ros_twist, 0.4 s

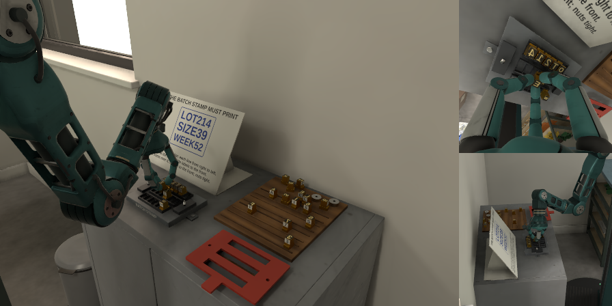R 364 245 960, 13 -13 -98, 28 -95 16, 13, tips 0 -12 151, 15 8 153, -14 8 153. Base. Camera 89 -520 1426, 49 76 -43, 84 -54 0

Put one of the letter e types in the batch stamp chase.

twist: {linear: {x: -0.005, y: 0.003, z: -0.021}, angular: {x: -0.01, y: -0.01, z: 0.00}}
gripper: {position: 0.000}
thumb: {thumb_x: 0.000, thumb_y: 0.000, thumb_z: 0.000}
index: {index_x: 0.000, index_y: 0.000, index_z: 0.000}
middle: {middle_x: 0.000, middle_y: 0.000, middle_z: 0.000}
cmd_vel: {linear: {x: 0.000, y: 0.000}, angular: {z: 0.000}}
